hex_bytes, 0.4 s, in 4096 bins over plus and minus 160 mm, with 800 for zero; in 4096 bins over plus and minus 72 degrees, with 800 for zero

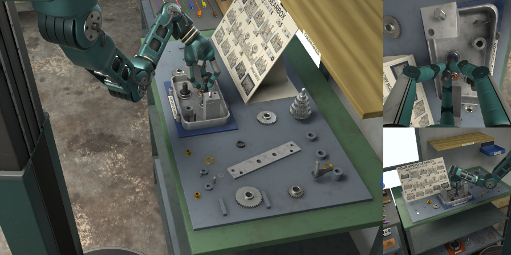R 35 968 1292, 20 98 -10, -89 22 40, 10, tips 0 -12 151, 11 6 152, -12 7 151. Base. Camera 1941, -1 66 75, 100 1 0

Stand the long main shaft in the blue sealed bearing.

81C81786C800800800C9980080D7F47FE7FF8157E77F3812800800800
